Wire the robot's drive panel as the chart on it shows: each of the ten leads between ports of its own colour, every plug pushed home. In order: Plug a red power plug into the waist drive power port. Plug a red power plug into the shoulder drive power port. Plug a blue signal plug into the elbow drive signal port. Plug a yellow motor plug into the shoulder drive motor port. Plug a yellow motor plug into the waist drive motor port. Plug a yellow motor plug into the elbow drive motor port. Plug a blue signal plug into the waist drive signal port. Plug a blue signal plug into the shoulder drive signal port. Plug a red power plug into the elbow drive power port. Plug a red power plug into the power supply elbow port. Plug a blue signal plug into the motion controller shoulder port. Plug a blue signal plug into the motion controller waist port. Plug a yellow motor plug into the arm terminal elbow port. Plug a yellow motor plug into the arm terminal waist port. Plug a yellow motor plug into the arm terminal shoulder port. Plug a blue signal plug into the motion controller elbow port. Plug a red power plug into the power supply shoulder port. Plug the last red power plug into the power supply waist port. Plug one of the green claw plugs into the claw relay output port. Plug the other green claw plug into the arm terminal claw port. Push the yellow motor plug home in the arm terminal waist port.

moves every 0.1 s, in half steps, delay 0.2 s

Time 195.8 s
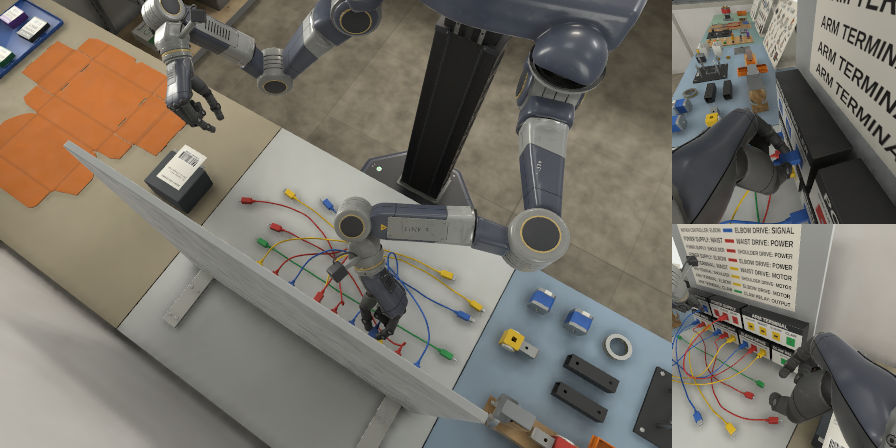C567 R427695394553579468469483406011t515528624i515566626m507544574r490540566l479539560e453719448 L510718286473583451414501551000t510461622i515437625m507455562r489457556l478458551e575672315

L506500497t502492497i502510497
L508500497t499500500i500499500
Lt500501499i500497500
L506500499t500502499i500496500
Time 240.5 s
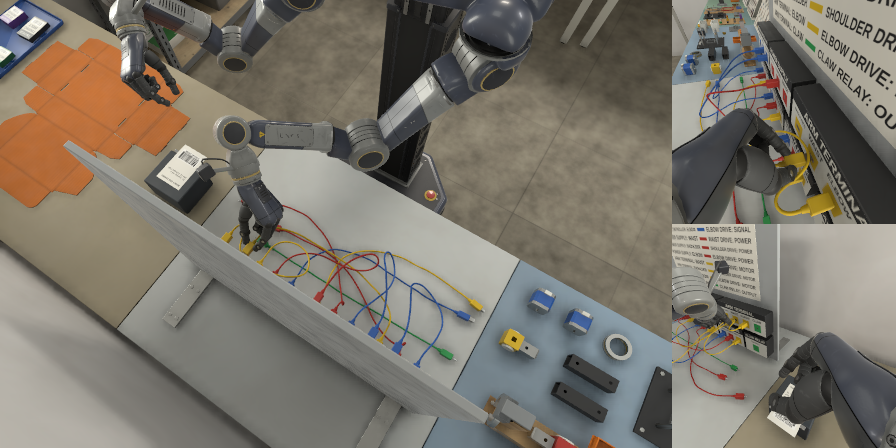C567 R399696412553579468469483406012t515528624i515566626m506544574r490540566l478539559e426718467 L447718332466581452415496553004t515466624i516441626m507455563r490457556l478458551e510710387

L499498496
L499498494
L497500494
hold
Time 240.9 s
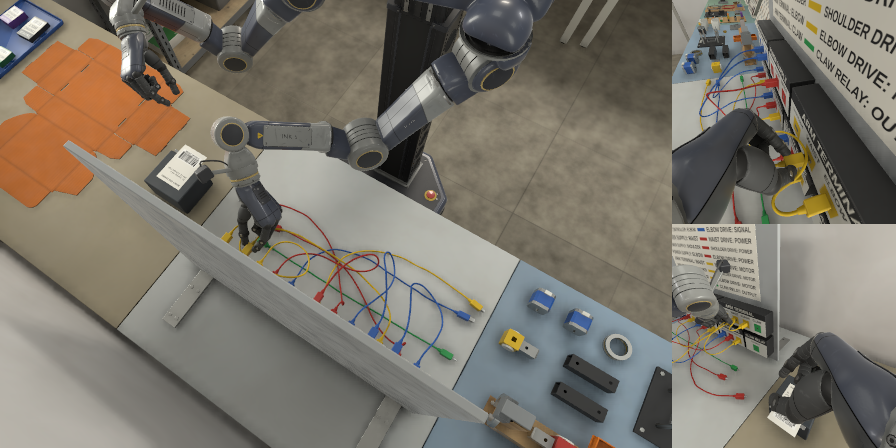C567 R399696412553579468469483406012t515528624i515566626m506544574r490540566l478539559e426718467 L447718331467581452415496552003t514466624i516441626m507455563r490457556l478458551e509709387

hold
L495498495t504478492i504522491
L491498494t505468486i506532484m499500501
L488500492t506466484i507534482
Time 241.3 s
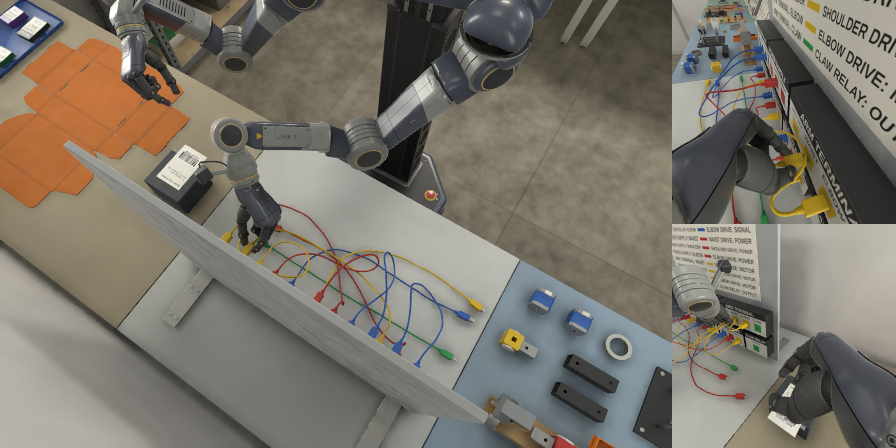C567 R399695412553579468469483406012t515528624i515566626m506544574r490540566l478539559e426718467 L446718331467581452415496552003t513466624i516441626m507455563r490457556l478458551e508708387

L488500490
L488500488t507467484i507535481m500500499
L486500488i507536481
L483500487
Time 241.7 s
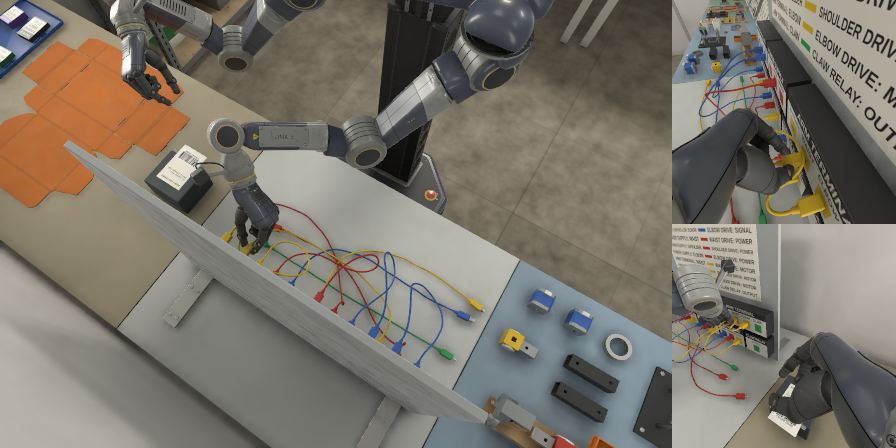C567 R399695412553579468469483406012t515528624i515566626m506544574r490540566l478539559e426718467 L445718330468581452414496551001t511464623i515440626m506455563r490457556l478458551e507706387

L483502485
hold
L490502490500502502500
hold
